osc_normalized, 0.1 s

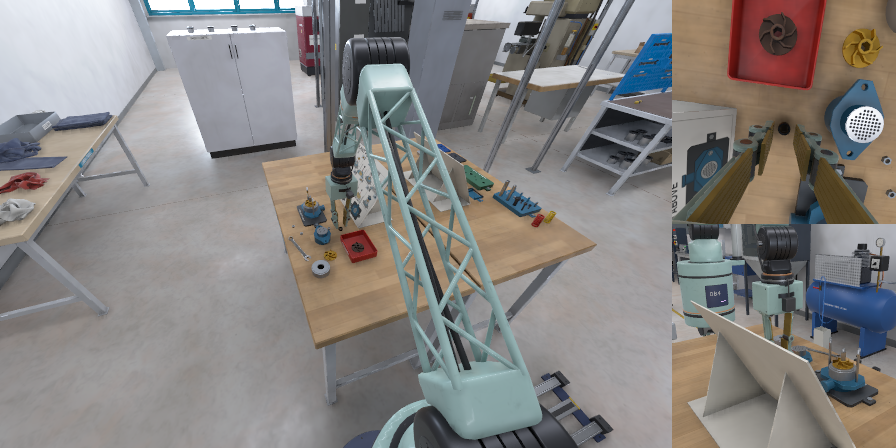R 920 -150 49, 0 0 -100, 0 100 0, 32. Camera 59 182 858, 70 -25 -66, -34 -94 0

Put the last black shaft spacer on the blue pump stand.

[0.000, 0.001, -0.011, 0.000, 0.000, 0.000, 0.63]
